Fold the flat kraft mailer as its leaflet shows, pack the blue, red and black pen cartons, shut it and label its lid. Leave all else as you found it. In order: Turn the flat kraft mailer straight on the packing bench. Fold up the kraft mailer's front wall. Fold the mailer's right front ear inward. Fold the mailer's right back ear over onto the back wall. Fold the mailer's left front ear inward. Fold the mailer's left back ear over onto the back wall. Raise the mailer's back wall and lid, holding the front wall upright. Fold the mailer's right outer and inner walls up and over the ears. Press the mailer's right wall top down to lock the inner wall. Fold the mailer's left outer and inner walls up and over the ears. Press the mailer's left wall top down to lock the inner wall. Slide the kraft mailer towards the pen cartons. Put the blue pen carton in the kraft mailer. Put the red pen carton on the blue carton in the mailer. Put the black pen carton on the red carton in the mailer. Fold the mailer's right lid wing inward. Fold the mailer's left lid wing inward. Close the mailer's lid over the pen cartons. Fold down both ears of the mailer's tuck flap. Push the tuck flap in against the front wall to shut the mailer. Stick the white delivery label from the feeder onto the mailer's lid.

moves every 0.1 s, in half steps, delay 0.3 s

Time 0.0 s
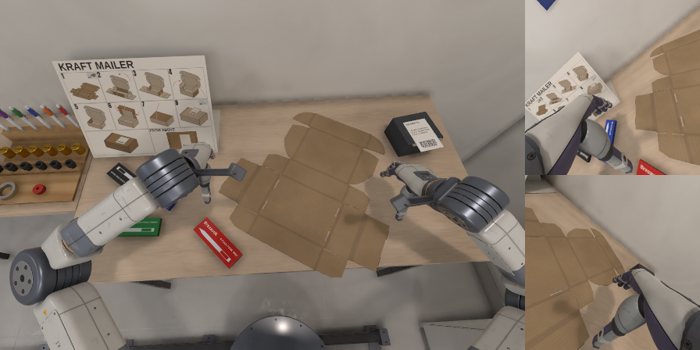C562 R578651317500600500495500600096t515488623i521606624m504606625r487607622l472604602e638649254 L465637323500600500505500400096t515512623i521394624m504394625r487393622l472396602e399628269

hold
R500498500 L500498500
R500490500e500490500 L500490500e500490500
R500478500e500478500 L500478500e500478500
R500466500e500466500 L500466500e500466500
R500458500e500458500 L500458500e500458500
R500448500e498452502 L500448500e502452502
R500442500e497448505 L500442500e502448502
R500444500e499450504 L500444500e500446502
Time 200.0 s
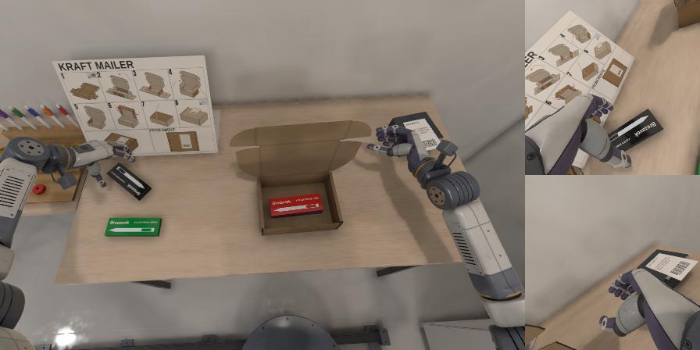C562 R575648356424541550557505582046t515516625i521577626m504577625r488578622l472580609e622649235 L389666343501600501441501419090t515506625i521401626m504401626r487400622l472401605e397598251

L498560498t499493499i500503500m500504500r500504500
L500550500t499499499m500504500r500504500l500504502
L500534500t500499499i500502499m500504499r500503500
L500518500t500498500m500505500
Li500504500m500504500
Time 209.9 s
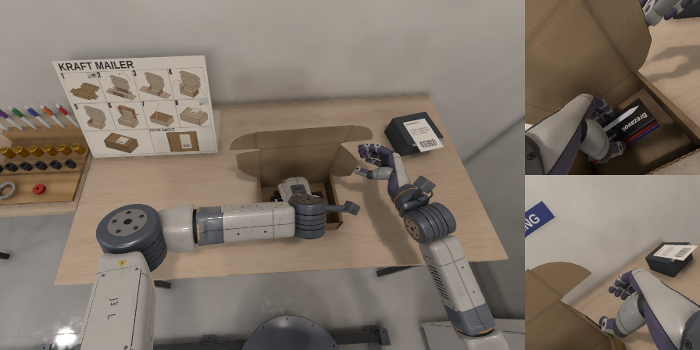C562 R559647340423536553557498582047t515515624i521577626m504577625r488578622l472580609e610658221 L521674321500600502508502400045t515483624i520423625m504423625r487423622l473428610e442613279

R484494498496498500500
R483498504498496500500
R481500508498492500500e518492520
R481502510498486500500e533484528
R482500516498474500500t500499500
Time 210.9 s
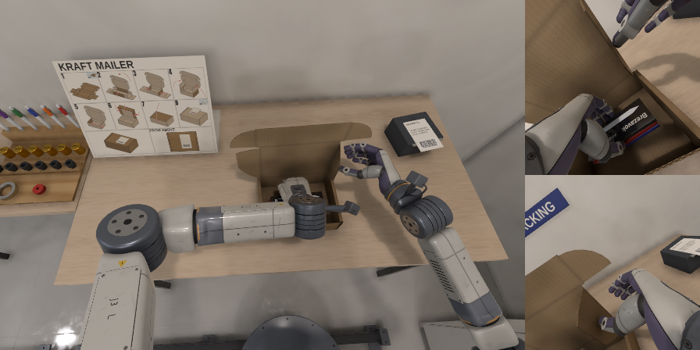C562 R550645339416538539542500591046t515516625i521577626m504577625r488578622l472580610e618654228 L521674321500600502508502400045t515483624i520423625m504423625r487423622l473428610e442613279

hold
R500502502
hold
R494502503500492502500t501504501i500495500m500495500r500495500l500496500
R486502502504478504500
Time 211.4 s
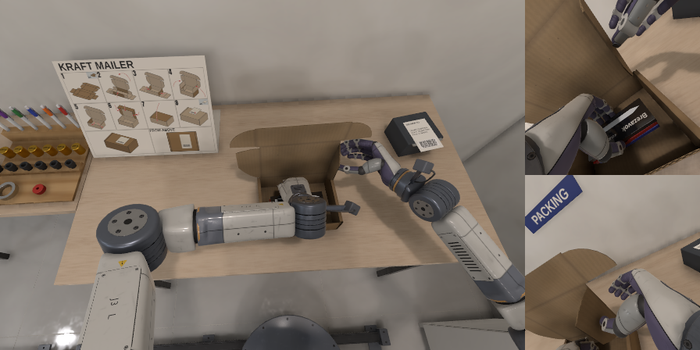C562 R549645340410538523525502597046t515516624i521577626m504577625r488578622l472580610e629644237 L521674321500600502508502400045t515483624i520423625m504423625r487423622l473428610e442613279

R481500506504468504500t500504500i500495500m500495500r500495500l500496500
R483502508502466504500t500505500i500494500m500495500r500495500l500496500
R483502510500466504500t500505500i500494500m500495500r500495500l500496500
R479504510499464506500i500494500m500495500r500495500l500496500
R475502509499466506500t500505500i500494500m500495500r500494500l500495500
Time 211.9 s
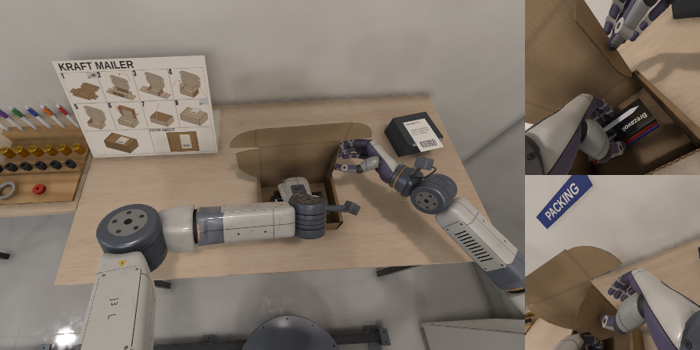C562 R546645340407536509510501599036t515520624i521572626m504572625r488572622l472576610e634637242 L522674321500600502508502400045t515483624i520423625m504423625r487423622l473428610e442613279

R475502507499470506500t500505500i500494500m500495500r500495500l500495500
R479500506499478506500t501500500i500494500m500495500r500494500l500494500
R483500504500488504500t501498500i500494500m500495500r500494500l501494500
R488500503i500499500m500495500r500494500l501494500
R490502501m500495500r500494500l500494500
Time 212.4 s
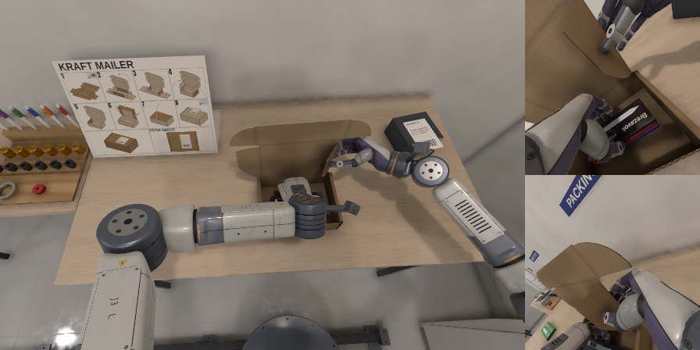C562 R541645340407532484483501599021t514527625i521562626m504564625r488564622l472568610e629635251 L522674321500600502508502400045t515483624i520423625m504423625r487423622l473428610e442613279

R492502503m500495500r500494500l500494500
Rm500495500r500494500l500494500
R497502506t501509499i500495499m500500499r500499499
R500502504t502516497i500492498m500500499r500498499
Rt502521494i499490496m500499498
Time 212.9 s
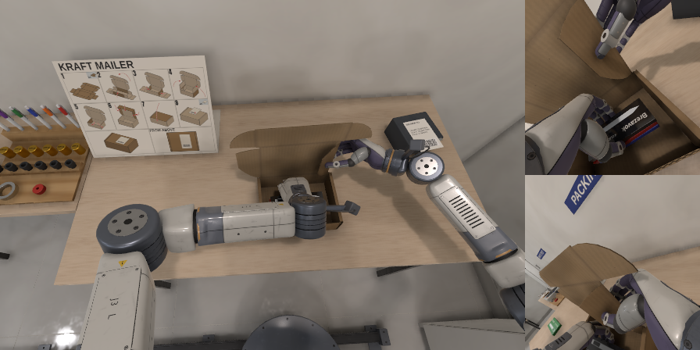C562 R539645340407530480480501598020t514524625i521561626m504558626r488556622l472560610e626637253 L522674321500600502508502400045t515483624i520423625m504423625r487423622l473428610e442613279

Rt501515495m500497498r500497499
Rt500510497i499491497m500495499r500496498l500497500
Rt500506499r501495498
Ri500492498
Rt500509497i500491497m500497499r501497499l500498500
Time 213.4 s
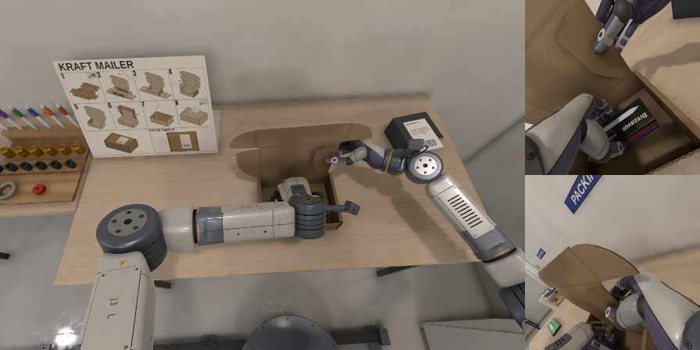C562 R538645341407531480480501598002t515537622i520555624m504555624r488554621l472556610e626637253 L521674321500600502508502400045t515483624i520423625m504423625r487423622l473428610e442613279

Rt500511497m500496499l500497500
R502504504
R504504504
Rt500512496i499491497m501496498
Rm501495498l500499500
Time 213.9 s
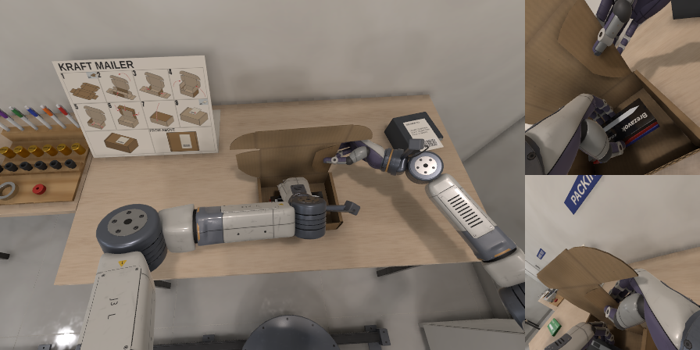C562 R538645341407530481480501598002t515536623i521552624m504553624r488552621l472551610e626637253 L522674321500600502508502400045t515483624i520423625m504423625r487423622l473428610e442613279

R502504502
hold
L500502502500500500500t500475494i500514497m501508498r500503499
L500508500t500491499i500505500m500503500r500501500
L498514500t500501500i500499500m500499500r500499500l500499500
L498514498498500500500t500503500i500497500m500497500r500497500l500496500
Lt500504500i500495500m500495500r500495500l500494500
Lt500510500i500491500m500490500r500490500l500485500
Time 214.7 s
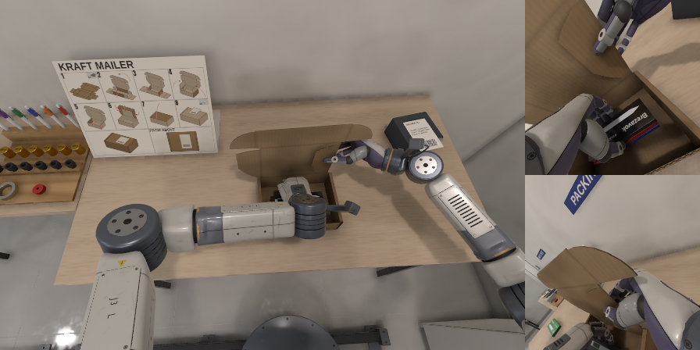C562 R539645341407530481480500598001t515536623i520552625m505552625r488551621l472550610e626637253 L522673321500600502508502400046t515484624i520423625m504423625r487423621l473428610e442613279

Rt499512496m500495497 Lt500507500m500493500r500494500
Lt500504500i500497500m500497500
Lm500501500
L500498502t500499500i501502500l499498499
L500490502
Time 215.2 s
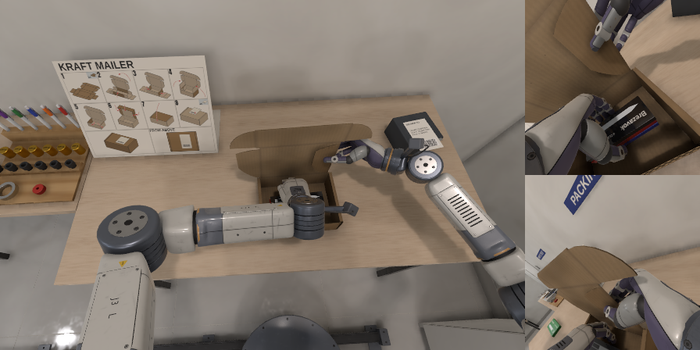C562 R539645341407530481480501598001t515536623i520552625m505552625r488551621l472550610e626637253 L521675320500600501508501400065t515493624i520413626m504413625r487414622l473413610e442614279

L502460502
Rt498512496i500491497m500494497r500499500 L498428500
L476412497503496492500l500497499e460460501
L447418492508490483500l500497499e425466483
L417442488511486475500e394482457
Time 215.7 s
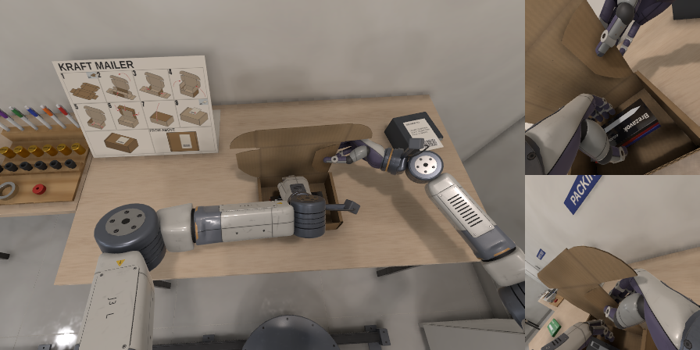C562 R539645341407530481480501598001t515536623i520552625m504552624r488551621l472550610e626637253 L521670321500600502508501400063t515492624i521414626m504414625r487414622l473413610e441613279

L401466484514484469500l499497499e379500431
L395484484514482465500e375502413
L395488482514482465500e381498401
L395488482514482465500e390492392
L395488484514482465500e397486383
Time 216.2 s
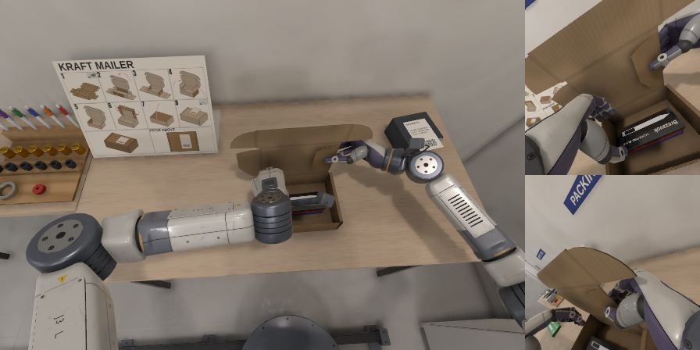C562 R539645341407530481480501598001t515535624i521551625m504551624r488551621l472550610e626637253 L505655318517598511519508402063t515492624i521414626m504414625r487414622l473413610e423607273

L397488484514484467500e411478381
L399490488516482468500e422472380
L412492498516482466500
L426492509514482465500
L444494528514482465500
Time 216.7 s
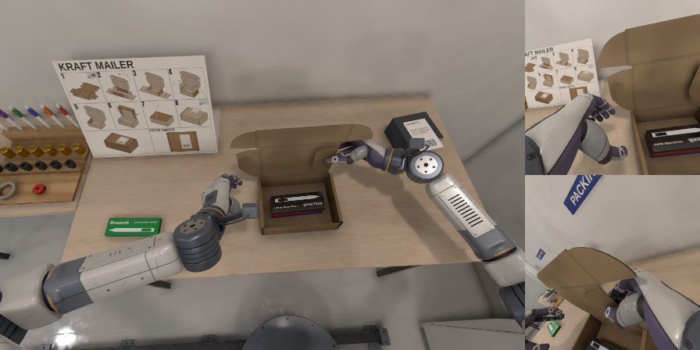C562 R539645341407530481480501598001t515535624i521551625m504551624r488551621l472550610e626636253 L481651315541587527536511407063t515492624i521414626m504414625r487414622l473413610e397605246

Rt497512496m501494496 L461498544514482465500
L479502560516482466500
L492502572516482466500
L503502579514482467500
L506502583514482467500e534554536
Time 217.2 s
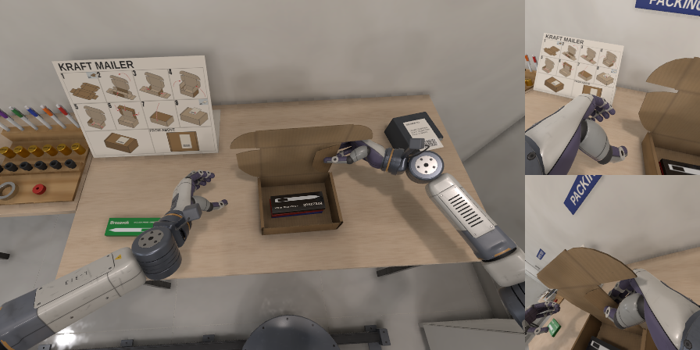C562 R539645341407530481480501598001t515535624i521551625m504551624r488551621l472550610e626636253 L467649321559568544552510415063t515492624i521414626m504414625r487414622l473413610e388601229

L508504584514482467500e540564533
L509504576514484469500e548576522
L506504549508488481500e535558510
hold
hold
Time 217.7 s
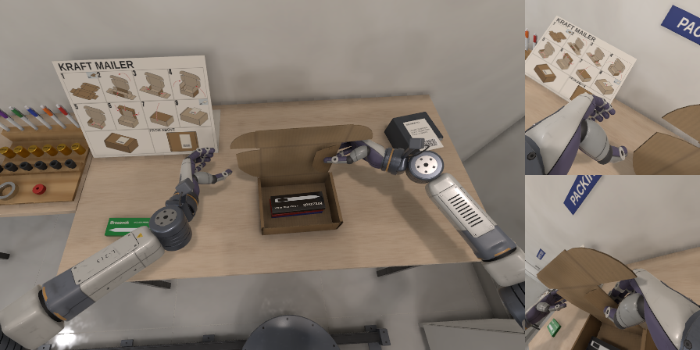C562 R539645341407530481480501598001t515535624i521551625m505551624r488551621l472550610e626636253 L468649341567543560566503425063t515492624i521414626m504414625r487414622l473413610e394613235

hold
Rm500494497r499500500
L504500502t500495500i500504500m500505500r500505500l500507499
L509500507502502500500
L515500508t500495500i500504500m500505500r500505500e512518501
L515500506t500495500i500505500m500505500r500505500e514522500
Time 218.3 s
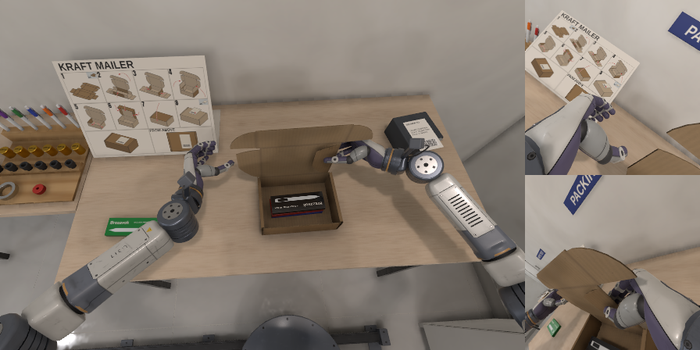C562 R539645341407530481480501598001t515535624i521551625m504551624r488551621l472550610e626636253 L468649345567538564569501428063t515492624i521414626m504414625r487414622l473413610e399621236

L514502502t500501500i500501500m500501500e512520497
L512500499t500492499i500504499m500502499e510516497
L510502497t500498500i500502500m500502500e509516495
L511502495t501491499i500505499m500503499e507516495
L511502495t500501500i499500500m500499500e507514495
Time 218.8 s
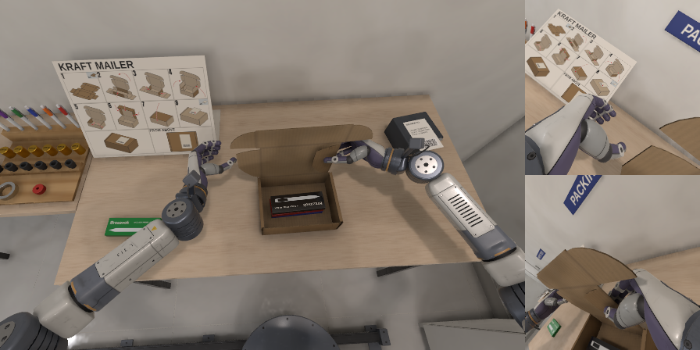C562 R539645341407530481480501598001t515535624i521551625m504551624r487551621l472550610e626636253 L471648346568537564568502427050t515486624i521421626m504421625r487421622l473420609e401624237

L508500497m500500501e506510497
L508500497i500499501m500500501
L506500497502500500500m500501500
L507500495
L507500493
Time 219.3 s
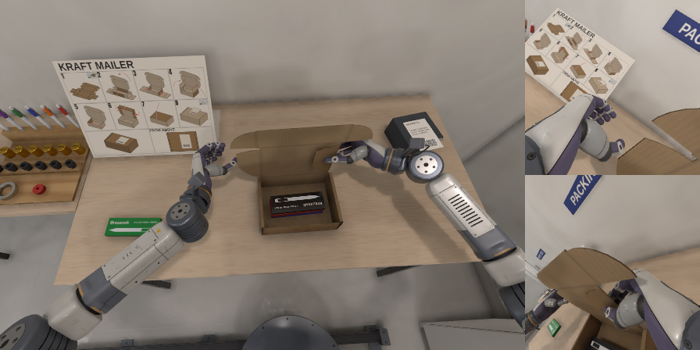C562 R539645341407530481480501598001t515535624i521551625m504551624r487551621l472550610e626636253 L473649345567537564568501427045t515482624i521423625m504422625r487422622l473420609e403628235

L509500489t500501501
L510500487
L512502485t501503501
L512502483t501504500
L512502483t501504500
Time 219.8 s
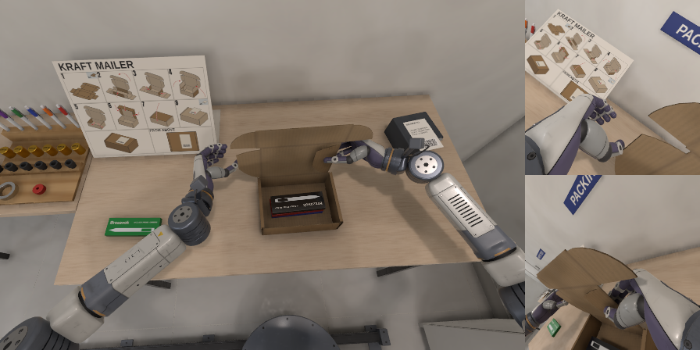C562 R539645341407530481480501598001t515535624i521551625m504551624r487551621l472550610e626636253 L475648343567536564568502427043t514481624i521423626m504423625r487422622l473420609e404628235

L514502482t501505500
L516502480
L521502476
L523502479t502505500
L524502481
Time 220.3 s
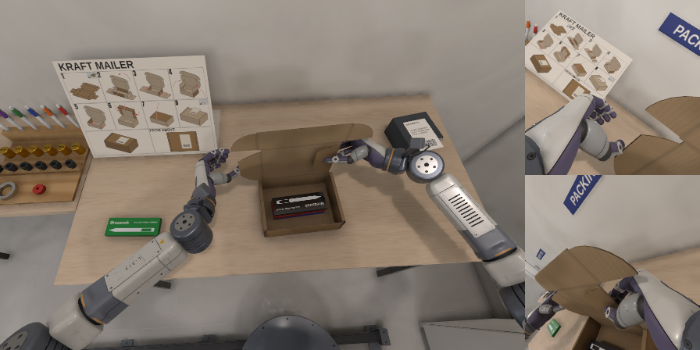C562 R539645341407530481480501598001t514535624i521551625m504551624r487551621l472550610e626636253 L476648339568536564568502427044t514482624i521423626m504423625r487422622l473420609e403629232

L524502485e506508501
L523502489t502501500e507508505
L521498490500500500500
L517494490t501499500
L517492494t501499501
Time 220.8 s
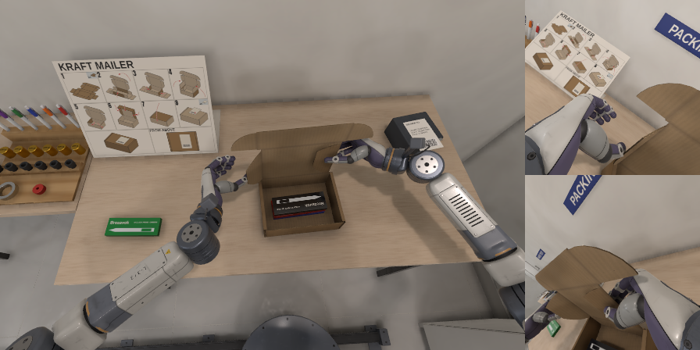C562 R539645341407530481480501598001t514535624i521551625m504551624r487551621l472550610e626636253 L481649334568537564568502427049t515486624i521423626m504423625r487422622l473420609e404631231

L516496500498504500500
L517498506498506500500
L517500510500510500500
L517502512500520500500t500502500
L516502518500530500500
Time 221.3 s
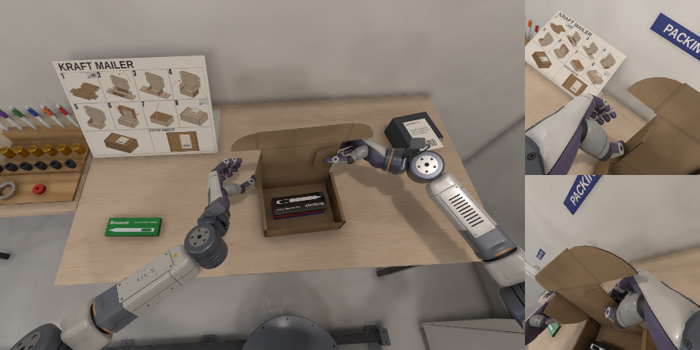C562 R539645341407530481480501598001t514535624i521551625m504551624r487551621l472550610e626636253 L485648332568536564568502427046t516484624i521423626m504423625r487422622l473420609e406633232

L512500520498538500500
L512500516498540502500
L507500511500532502500
L504500504500518500500
hold
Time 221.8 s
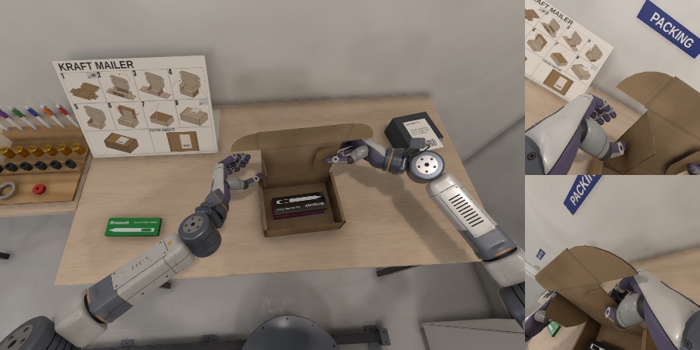C562 R539645341407530481480501598001t514535624i521551625m504551624r487551621l472550610e626636253 L490648334579537549552502415046t516484625i521423626m504423625r487422622l473420609e403628235

hold
hold
Lt500501499
hold
L502500502e512524487
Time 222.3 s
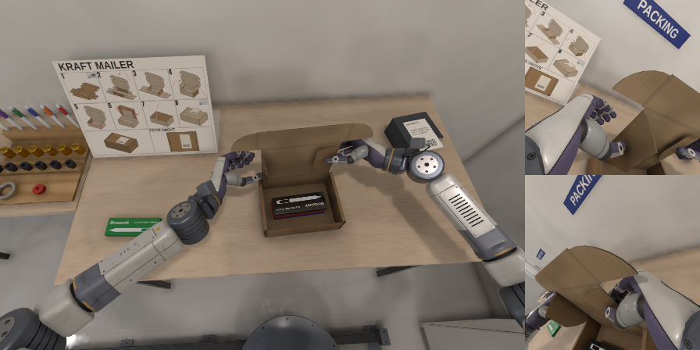C562 R539645341407530481480501598001t514535624i521551625m504551624r487551621l472550610e626636253 L491647335585537536538501408046t515484625i521423626m504423625r487422622l473420609e401623238

Le521544476
Le528556471
Le530556471
Lt502500501e534556470
Le540556470
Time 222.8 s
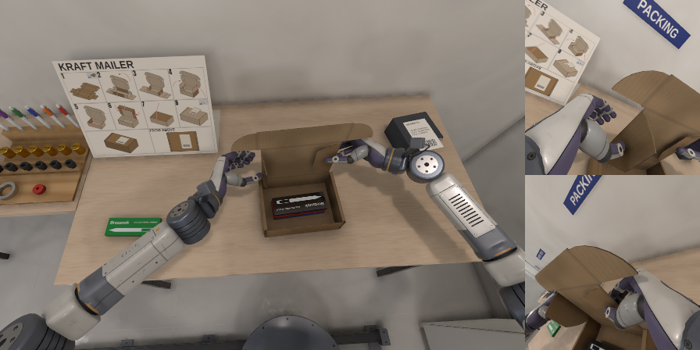C562 R539645341407530481480501598001t514535624i521551625m504551624r487551621l472550610e626636253 L491647335585537536538501408046t514484624i521423626m504423625r487422622l473420609e403626236

Le546556469
Le552558470
Le558558471
Le568560470
Le578560471
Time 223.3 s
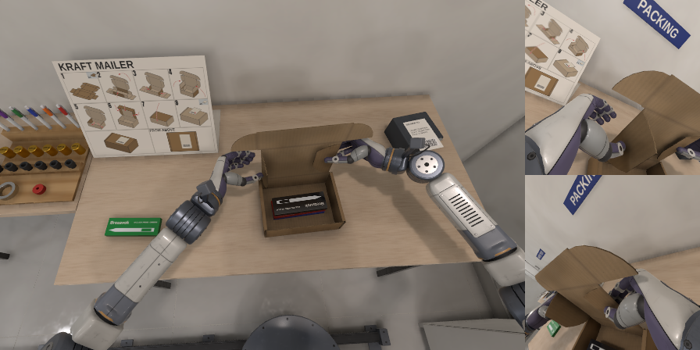C562 R539645341407530481480501598001t514535624i521551625m504551624r487551621l472550610e626636253 L491647335586537536538501408046t515484624i521423626m504423625r487422622l473420609e411639229

Le586558474
Le571542480
hold
hold
hold
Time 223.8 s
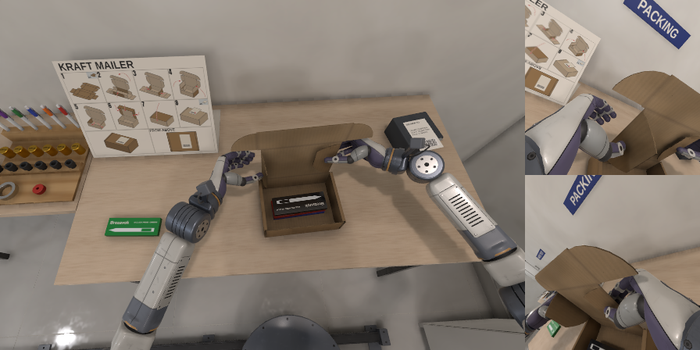C562 R539645341407530481480501598001t514535624i521551625m504551624r487551621l472550610e626636253 L491647335586537536538501408046t515484625i521423626m504423625r487422622l473420609e427653222

hold
L510498497498508498500t500495500i500506500m500505500r500505500l499506500
L521498494498520496500
L524498499500530496500t500495500i500507500m500505500r500505500l500506500
L523500507500534496500t500496500i500507499m500505500r500505500l500506500
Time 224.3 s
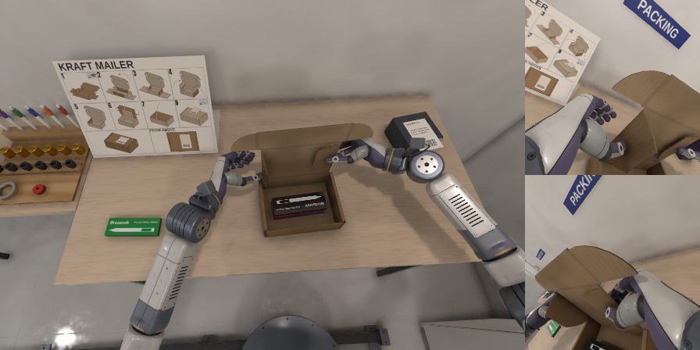C562 R539645341407530481480501598001t514535624i521551625m504551624r487551621l472550610e626636253 L491647335585537536539501408046t515484625i521423626m504423625r487422622l473420609e432656221

L519502510500534496500t500496500i500507499m500505500r500505500l500506500
L519502512499534494500t501496500i500506500m500505500r500505500l500505500
L519502512499532494500t501496500i500504500m500505500r500505500l500505500
L519500510501526494500t501501500i500504500m500505500r500505500l500505500
L519500506500516496500i500505500m500505500r500505500l500505500
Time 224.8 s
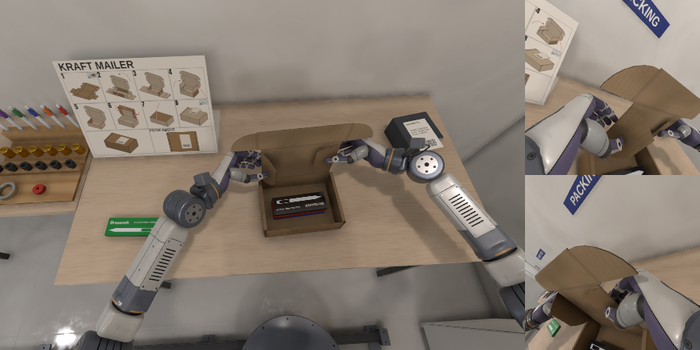C562 R539645341407530481480501598001t514535624i521551625m504551624r487551621l472550610e626636253 L497647335593534513514500401028t514476624i521435625m504431625r487431622l472430609e421647230

L516500504i500505500m500505500r500505500l500504500
L512500501i500505500m500505500r500505500l500504500
L508500503i500505500m500505500r500505500l500504500
Li500501500m500505500r500505500l500504500
L502500504m500505500r500505500l500504500
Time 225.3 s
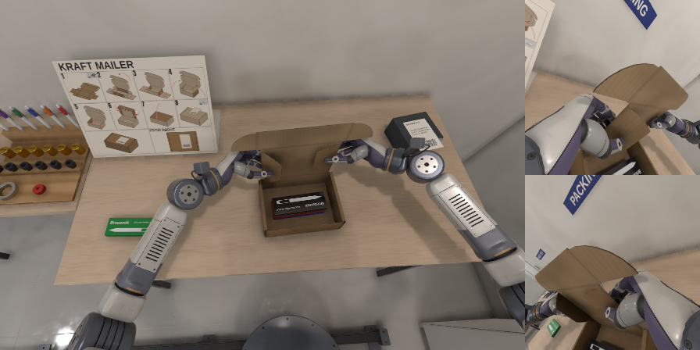C562 R539645341407530481480501598001t514535624i521551625m504551624r487551621l472550610e626636253 L501647336595531498498500400022t515477624i521441625m504439625r487438622l472437609e421644237

Lm500505500r500505500l500504500
R496504498502500500500 L502500502502500500500t501494499i500503499m500500499r500506500l500506500
R499506492508498499500 L500502496508500501500t501487497i500506498m500501498
R502506484516496500500 L501504488516500502500t502481496i499509497m500502498r501503499
R502508480522496501500 L502504482520500502500t501482496i499509497m500503499r501504498
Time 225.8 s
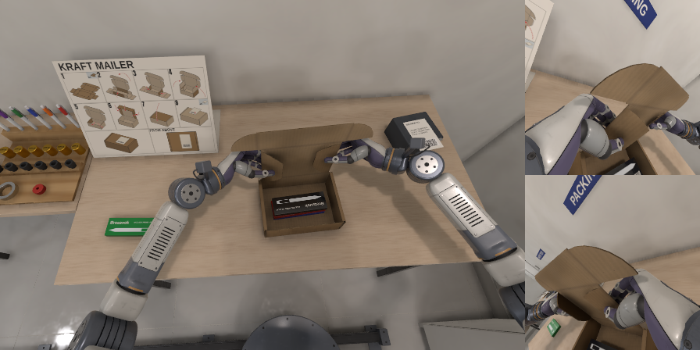C562 R539645341407530481480501598001t514535624i521551625m504551624r487551621l472550610e626636253 L502647336595531498498500400019t515478625i521443626m504445626r487446622l472443609e422644238

R505508478524496503500 L502504480522500503500t501488497i499510497m500504499r501505498l500501500
R505512476530498504500 L503506478528500503500i499510497m501504499r501505498l500502500
R503514472536500504500 L501510474536500504500t500492498i499511497m501505499l500503500
R504518468540500503500 L504514468540500505500t500491497r501504498l500503500
R504522470542500503500 L504518468540500505500t500490497i500511496m500504499r500504498
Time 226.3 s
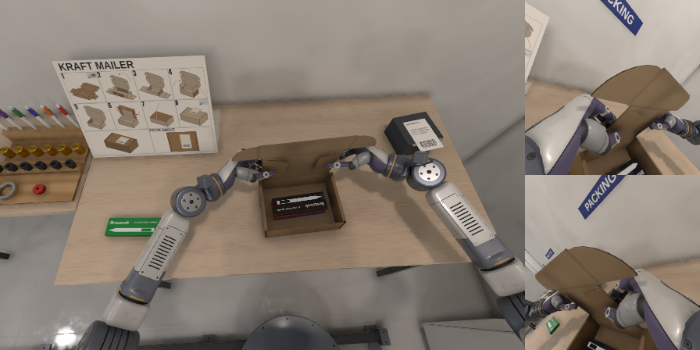C562 R540645337407532483478485596001t514535624i521551625m504551624r487551621l472550610e625640249 L502647333594533503498515401002t516465622i521448625m504447624r488449622l472448609e423647234

R503524474542500505500 L504522470540500503500t500488497i500511496m500505499
R503526478540500505500 L503522476538500502500
R502520486526500503500 L502518484526500503500
Rt499513496r501498499l501498499 Lt500485495
hold
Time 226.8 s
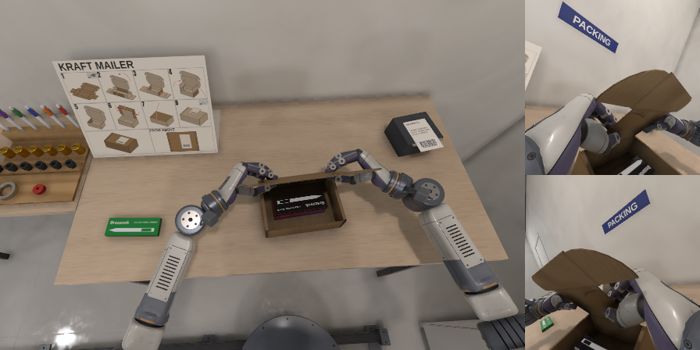C562 R541648330406532494479453586001t514534624i521550625m504550624r487552621l472550610e618650238 L503650326593533514497547412001t515467623i521451625m504450625r488450621l472451609e432655222

hold
R502508504504494496500t499507498i500497498m500497498r500499500l500499500 L498508500502506504500t500493498i499505498m500502499r500502499
R504508504507486493500t500501500i500501500m500500501r499500500l500501500 L496508496505508509500t500501500i500501500m500501500r500501500
R505508505509480489500t500498500i500503500m500502500r499503500l499502500 L495510493507510513500t500502500i500498500m500498500r500498500l500498500
R507508505511478489500t500496500i500504501m500504500r500504500l500503500 L493508491507512513500t500504500i501493501m500496500r500496500l499495500
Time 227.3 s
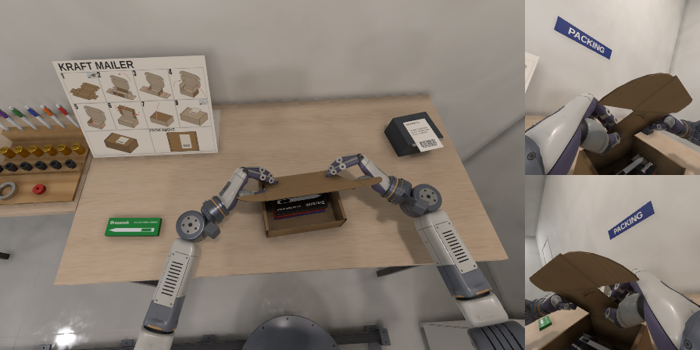C562 R541649329405532497479446581001t514534624i521549625m504550624r488552621l472550610e614653234 L503651325593533517497554416001t515467624i521451625m504450625r487450621l472451609e437658219

R506506499516474486500t500490500i500515501m500516502r500512500l500512500 L495508489508518517500t500510500i501485499m500488500r499482501l499486501
R503506494518472482500t501477499i500521501m500525501r500522500l501529500 L497508490512526522500t500523500i501472499m500472499r500477500l499475501
R503506492521472478500t501463497i500535500m500529501r500528501l500535500 L499508492513528526500t500537498i501457493m501462498r500467500l501467501
R503508492521472478500t501472499i500530500m500528500r500530500l499530498 L499508492515528528500t500530499i498462494m500468499r501474500l501472498
R505506491521472476500t500488500i500524499l501516497 L499508492515528530500t500512499i498478498m500482500r501484500l500482497
